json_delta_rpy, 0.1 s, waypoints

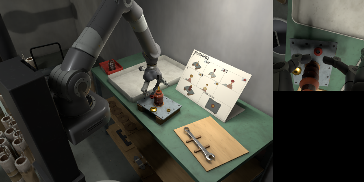R 599 85 96, 0 0 -100, 100 -3 0, 31, tips 0 -32 160, 30 122 159, 0 21 158, -30 120 161. Base. Camera -218 -651 885, 56 60 -58, 70 -71 -6

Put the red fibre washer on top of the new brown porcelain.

{"arm": {"position": {"x": -0.1, "y": 0.0, "z": -8.8}, "rotation": {"roll": 0.0, "pitch": -0.1, "yaw": 0.1}, "grip": 0.22, "thumb": {"thumb_x": 0.0, "thumb_y": 3.0, "thumb_z": -2.5}, "index": {"index_x": 0.0, "index_y": 2.7, "index_z": -1.9}, "middle": {"middle_x": 0.0, "middle_y": 6.1, "middle_z": 2.2}, "ring": {"ring_x": 0.0, "ring_y": 5.0, "ring_z": -4.6}}, "base": {"forward": 0.0, "left": 0.0, "turn_left": -0.1}}
